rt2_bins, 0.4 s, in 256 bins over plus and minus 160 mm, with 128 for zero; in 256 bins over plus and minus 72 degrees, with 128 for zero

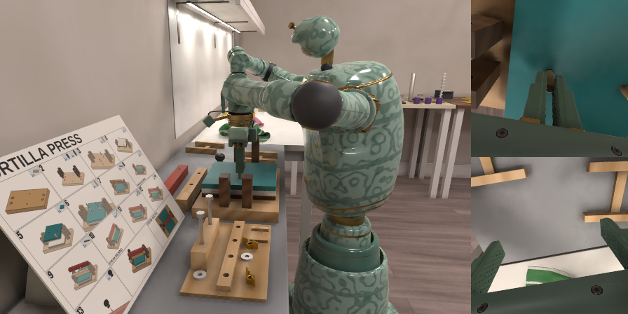R 393 -279 181, 1 0 -100, 99 -14 1, 110. L 407 237 103, 0 -1 -100, -16 -99 1, 9. Base. Camera 445 1116 397, -3 -96 -29, -100 3 -1

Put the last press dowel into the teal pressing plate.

0 128 128 128 128 128 128 1 128 128 125 128 128 128 255 128 128 128
